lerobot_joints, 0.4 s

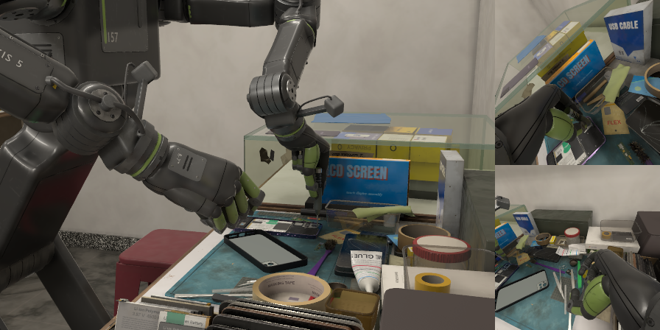R joints 106 86 -145 124 31 -6 92, 370 -243 135, 0 65 -76, 100 0 0, 16, tips 17 25 107, 17 69 108, 6 44 74, -10 40 66, -21 39 59. L joints 87 8 -120 96 -109 98 -10, 430 92 85, 9 3 -100, -25 -97 -5, 1, tips 17 -34 124, 16 -56 126, 6 -45 62, -10 -44 55, -20 -38 54. Torso joints 449. Base. Camera 609 -901 349, -29 93 -21, 95 30 -1
{"right_j1.pos": 105.8, "right_j2.pos": 85.7, "right_j3.pos": -145.4, "right_j4.pos": 123.7, "right_j5.pos": 31.4, "right_j6.pos": -5.8, "right_j7.pos": 91.6, "right_grip.pos": 17, "right_thumb_x.pos": 17.2, "right_thumb_y.pos": 25.3, "right_thumb_z.pos": 106.5, "right_index_x.pos": 17.2, "right_index_y.pos": 68.7, "right_index_z.pos": 107.6, "right_middle_x.pos": 6.4, "right_middle_y.pos": 43.8, "right_middle_z.pos": 74.0, "right_ring_x.pos": -9.6, "right_ring_y.pos": 40.0, "right_ring_z.pos": 66.1, "right_little_x.pos": -21.1, "right_little_y.pos": 39.1, "right_little_z.pos": 59.4, "left_j1.pos": 87.1, "left_j2.pos": 7.8, "left_j3.pos": -120.1, "left_j4.pos": 96.3, "left_j5.pos": -109.5, "left_j6.pos": 98.2, "left_j7.pos": -9.7, "left_grip.pos": 2, "left_thumb_x.pos": 16.8, "left_thumb_y.pos": -34.1, "left_thumb_z.pos": 124.0, "left_index_x.pos": 16.2, "left_index_y.pos": -55.8, "left_index_z.pos": 125.7, "left_middle_x.pos": 6.5, "left_middle_y.pos": -45.3, "left_middle_z.pos": 62.0, "left_ring_x.pos": -10.0, "left_ring_y.pos": -43.7, "left_ring_z.pos": 55.4, "left_little_x.pos": -20.4, "left_little_y.pos": -38.3, "left_little_z.pos": 54.4, "t1.pos": 449.2, "forward.pos": 0.0, "left.pos": 0.0, "turn_left.pos": 0.0}

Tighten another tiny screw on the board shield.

{"right_j1.pos": 105.8, "right_j2.pos": 85.6, "right_j3.pos": -145.4, "right_j4.pos": 123.7, "right_j5.pos": 31.5, "right_j6.pos": -5.8, "right_j7.pos": 91.6, "right_grip.pos": 17, "right_thumb_x.pos": 17.4, "right_thumb_y.pos": 24.7, "right_thumb_z.pos": 106.6, "right_index_x.pos": 17.4, "right_index_y.pos": 69.2, "right_index_z.pos": 107.7, "right_middle_x.pos": 6.4, "right_middle_y.pos": 43.7, "right_middle_z.pos": 73.3, "right_ring_x.pos": -9.6, "right_ring_y.pos": 40.1, "right_ring_z.pos": 66.1, "right_little_x.pos": -21.4, "right_little_y.pos": 39.5, "right_little_z.pos": 59.0, "left_j1.pos": 86.9, "left_j2.pos": 7.8, "left_j3.pos": -120.2, "left_j4.pos": 96.1, "left_j5.pos": -109.5, "left_j6.pos": 98.0, "left_j7.pos": -9.7, "left_grip.pos": 0, "left_thumb_x.pos": 18.1, "left_thumb_y.pos": -52.1, "left_thumb_z.pos": 118.0, "left_index_x.pos": 20.1, "left_index_y.pos": -36.5, "left_index_z.pos": 117.5, "left_middle_x.pos": 6.5, "left_middle_y.pos": -45.3, "left_middle_z.pos": 61.9, "left_ring_x.pos": -10.2, "left_ring_y.pos": -43.8, "left_ring_z.pos": 55.2, "left_little_x.pos": -19.8, "left_little_y.pos": -38.3, "left_little_z.pos": 54.5, "t1.pos": 449.1, "forward.pos": 0.2, "left.pos": 0.0, "turn_left.pos": 0.0}
